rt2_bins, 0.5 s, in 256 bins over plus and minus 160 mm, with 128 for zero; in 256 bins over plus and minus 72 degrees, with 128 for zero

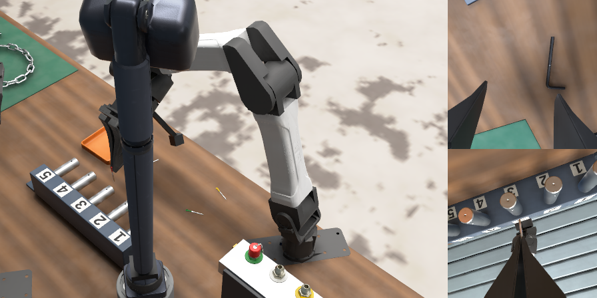R 237 27 101, -55 65 -53, -81 -57 13, 1. L 398 293 109, -5 -6 -100, -3 100 -6, 75. Camera -608 19 976, 69 -17 -70, -19 -98 4

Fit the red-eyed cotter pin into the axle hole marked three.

0 128 133 127 135 122 135 255 128 128 128 128 128 128 0
